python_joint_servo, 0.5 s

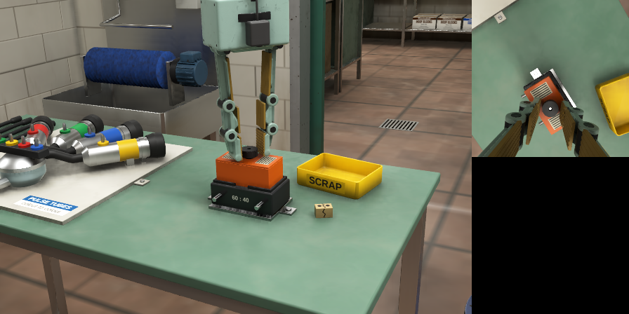R joints 38 49 82 0 49 -88, 746 -556 116, 0 0 -100, -76 65 0, 37. Torso joints 163. Camera 1541 -139 424, -82 -46 -35, -47 88 -4
arm.servo_j([0.662, 0.863, 1.424, 0.005, 0.856, -1.531])
arm.gripper.move(0.037)
torso.move(0.163)

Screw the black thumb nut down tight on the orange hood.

arm.servo_j([0.660, 0.861, 1.428, -0.001, 0.848, -2.222])
